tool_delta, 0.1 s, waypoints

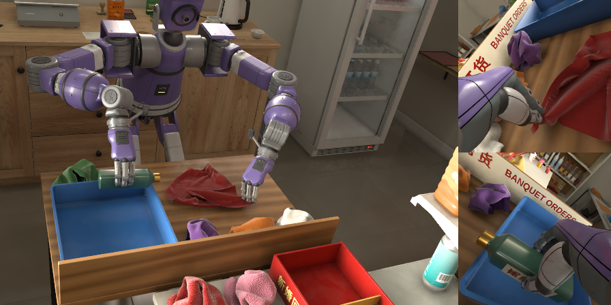R -171 801 1112, 0 100 0, 33 0 -94, 41, tips 16 19 125, 21 75 125, 4 75 125, -12 75 122. L 196 879 1193, 0 100 0, 46 0 89, 0, tips 13 -41 125, 21 -51 126, 3 -48 126, -12 -47 121. Base. Camera 927, 8 52 85, 99 -16 0

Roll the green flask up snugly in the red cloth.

R459512507500500500485t502543483i499474493m500487496r500494499 L500500501500500500500t503482494i499511496m502505497r500499500 B500500500
